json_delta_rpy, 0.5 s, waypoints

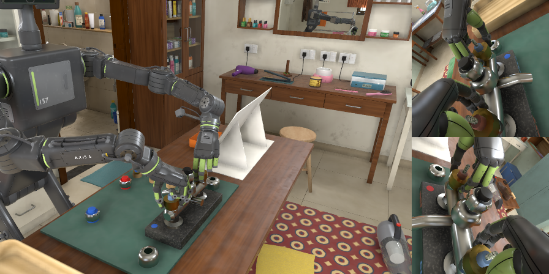R 646 -99 119, 1 1 -100, 62 78 1, 38, tips 16 18 125, 25 71 126, 7 72 127, -10 40 66, -22 39 59. L 645 68 124, -1 -1 -100, -35 94 0, 39, tips 15 -18 125, 25 -72 126, 6 -71 127, -10 -40 66, -21 -39 59. Base. Camera 1076 -746 652, -42 82 -40, 88 47 3

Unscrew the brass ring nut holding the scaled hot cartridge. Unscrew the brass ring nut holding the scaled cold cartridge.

{"right": {"position": {"x": -4.0, "y": -6.9, "z": -1.5}, "rotation": {"roll": 0.1, "pitch": 0.0, "yaw": 13.0}, "grip": 0.21, "thumb": {"thumb_x": 1.2, "thumb_y": 35.0, "thumb_z": -11.1}, "index": {"index_x": -3.2, "index_y": -18.8, "index_z": -6.7}, "middle": {"middle_x": -1.2, "middle_y": -20.1, "middle_z": -9.4}, "ring": {"ring_x": 0.1, "ring_y": 0.3, "ring_z": -5.0}, "little": {"little_x": 1.1, "little_y": 0.0, "little_z": -3.3}}, "left": {"position": {"x": 0.1, "y": 1.9, "z": -1.0}, "rotation": {"roll": 0.1, "pitch": 0.1, "yaw": 0.0}, "grip": 0.22, "thumb": {"thumb_x": 3.3, "thumb_y": -35.2, "thumb_z": -12.1}, "index": {"index_x": -2.9, "index_y": 18.3, "index_z": -6.5}, "middle": {"middle_x": -0.8, "middle_y": 17.5, "middle_z": -8.0}, "ring": {"ring_x": 0.0, "ring_y": 0.0, "ring_z": -4.7}, "little": {"little_x": 0.5, "little_y": 0.0, "little_z": -3.1}}, "base": {"forward": -0.1, "left": 0.0, "turn_left": 0.0}}
